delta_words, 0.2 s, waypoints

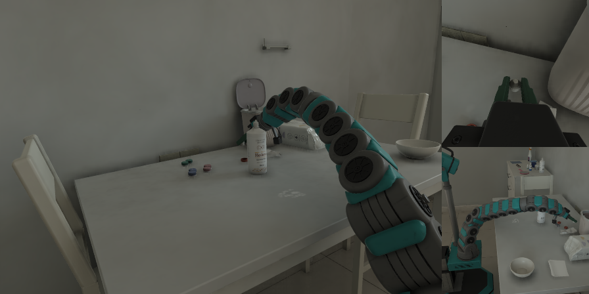R 69 253 1104, -54 58 60, 74 0 67, 20. Camera 1055, -1 24 97, 100 6 0

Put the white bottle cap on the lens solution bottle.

R right 5 up 79 near 39 tipaway 1 ccw 10 tipleft 1 close 20
